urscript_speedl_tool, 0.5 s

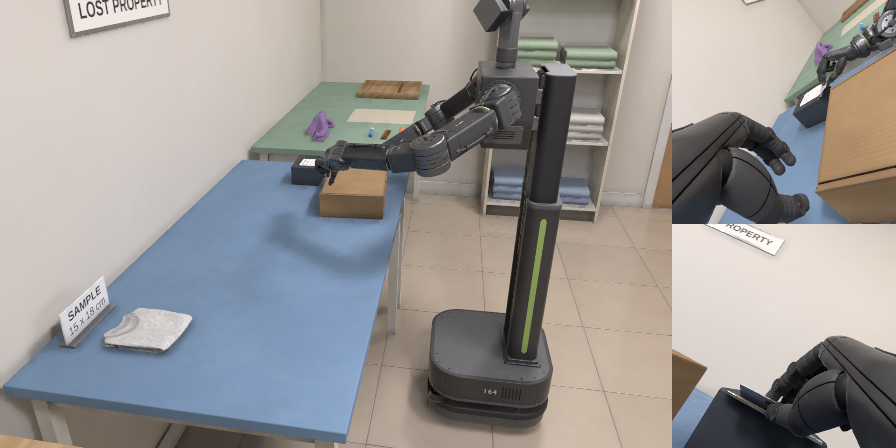R -43 734 2150, -84 50 -20, -52 -85 9, 0, tips 13 33 104, 20 42 105, 5 43 105, -9 35 47, -18 35 43. L -33 664 1767, -14 93 35, 34 37 -86, 26, tips 13 -20 104, 20 -59 105, 5 -59 105, -9 -34 55, -18 -33 50. Base. Camera 821, 0 42 91, 100 1 0

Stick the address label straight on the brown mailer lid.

speedl(in_tool([0.003, 0.023, -0.008, 0.00, 0.00, 0.00]), a=5) # right
rq_move(255) # right
set_thumb([0.000, 0.000, 0.000]) # right
set_index([0.000, 0.000, 0.000]) # right
set_middle([0.000, 0.000, 0.000]) # right
set_ring([0.000, 0.000, 0.000]) # right
set_little([0.000, 0.000, 0.000]) # right
speedl(in_tool([-0.001, 0.000, 0.000, 0.00, 0.00, 0.00]), a=5) # left
rq_move(171) # left
set_thumb([0.000, 0.000, 0.000]) # left
set_index([0.000, 0.000, 0.000]) # left
set_middle([0.000, 0.000, 0.000]) # left
set_ring([0.000, 0.000, 0.000]) # left
set_little([0.000, 0.000, 0.000]) # left
set_base([0.000, 0.000, 0.000])
